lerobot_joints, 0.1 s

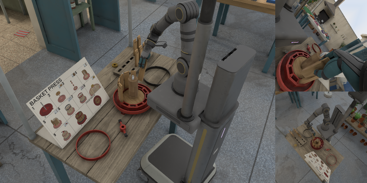R joints 15 8 -1 130 47 74 -148, 321 57 211, 4 23 -97, -22 95 22, 10, tips 13 26 104, 18 48 105, 4 48 105. Torso joints 589. Base. Camera -434 886 1108, 49 -51 -70, -72 -69 0
{"j1.pos": 15.0, "j2.pos": 8.5, "j3.pos": -1.4, "j4.pos": 130.4, "j5.pos": 46.8, "j6.pos": 74.0, "j7.pos": -148.1, "grip.pos": 12, "thumb_x.pos": 12.9, "thumb_y.pos": 25.8, "thumb_z.pos": 104.2, "index_x.pos": 18.1, "index_y.pos": 48.5, "index_z.pos": 105.0, "middle_x.pos": 3.8, "middle_y.pos": 48.1, "middle_z.pos": 105.1, "t1.pos": 588.8, "forward.pos": 0.0, "left.pos": 0.0, "turn_left.pos": 0.0}

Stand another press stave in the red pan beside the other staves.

{"j1.pos": 15.1, "j2.pos": 15.8, "j3.pos": -1.0, "j4.pos": 131.2, "j5.pos": 48.8, "j6.pos": 68.3, "j7.pos": -154.5, "grip.pos": 0, "thumb_x.pos": 13.6, "thumb_y.pos": 30.0, "thumb_z.pos": 103.2, "index_x.pos": 17.9, "index_y.pos": 45.8, "index_z.pos": 104.1, "middle_x.pos": 3.8, "middle_y.pos": 46.5, "middle_z.pos": 104.5, "t1.pos": 588.9, "forward.pos": 0.0, "left.pos": -0.1, "turn_left.pos": 0.0}
